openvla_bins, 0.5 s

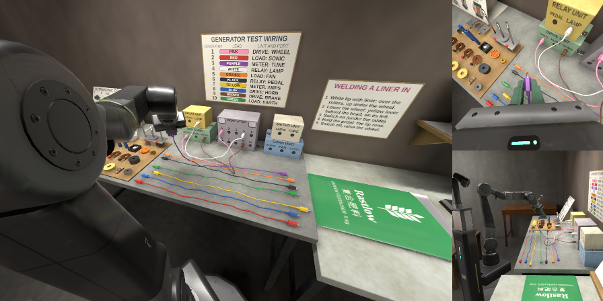R -231 -77 644, -23 32 92, 93 -21 31, 15. Base. Head -42 34. Camera 500, 0 -82 -57

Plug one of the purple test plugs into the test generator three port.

215 142 125 128 177 162 0 128 128 128 128 128
